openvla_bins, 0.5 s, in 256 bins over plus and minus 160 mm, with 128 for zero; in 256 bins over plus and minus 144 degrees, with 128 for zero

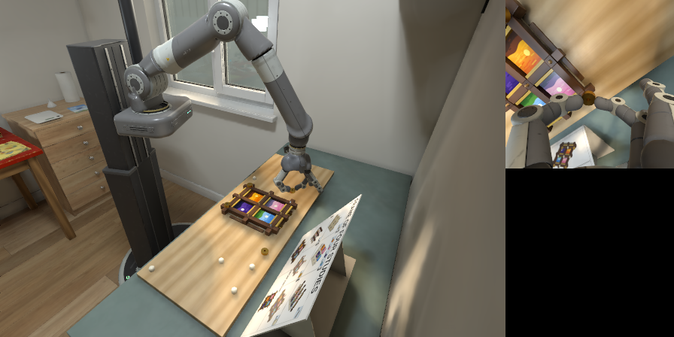R 162 86 1043, -1 84 54, 97 -13 21, 17, tips 0 -23 159, 30 95 176, 0 18 160, -30 108 170. Base. Camera 729, 1 -84 -54

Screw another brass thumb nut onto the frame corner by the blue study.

94 157 83 128 88 103 5 128 128 128 128 128 128 128 128 128 128 128 128 128 128 128
